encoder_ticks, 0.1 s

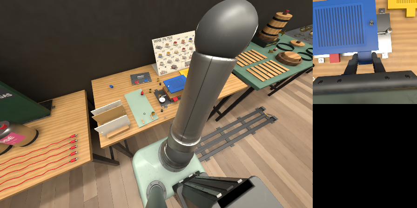R joints 33 16 -22 126 -134 -34 -91, 363 -310 122, 38 0 -92, 0 -100 1, 33. Torso joints 497. Base. Camera -3 121 676, 51 -23 -83, -41 -91 0
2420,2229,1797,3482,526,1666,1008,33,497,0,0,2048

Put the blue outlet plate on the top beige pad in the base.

2426,2231,1802,3487,542,1670,993,21,497,0,0,2048
